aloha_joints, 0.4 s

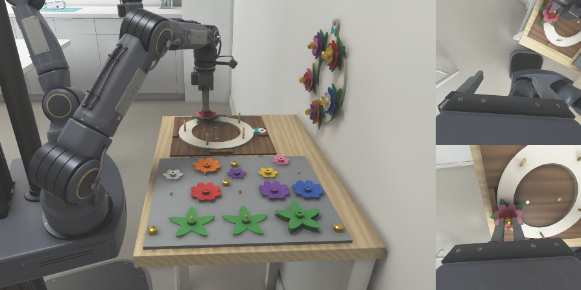R joints -41 55 0 59 -15 80 64, 482 125 60, 0 0 -100, -31 -95 0, 17. L joints -17 -11 -2 91 -20 104 10, 299 279 251, 0 0 -100, 0 -100 0, 110. Torso joints 400. Base. Camera 127 -875 473, 33 82 -47, 93 -37 1
[-0.291, -0.185, -0.034, 1.580, -0.356, 1.824, 0.181, 1.00, -0.724, 0.955, -0.002, 1.030, -0.261, 1.398, 1.116, 0.15, 0.400, 0.000, 0.000, 0.000]

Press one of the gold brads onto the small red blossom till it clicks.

[-0.291, -0.183, -0.035, 1.577, -0.356, 1.824, 0.180, 1.00, -0.721, 0.961, -0.004, 1.044, -0.261, 1.378, 1.118, 0.00, 0.400, 0.000, 0.000, 0.000]
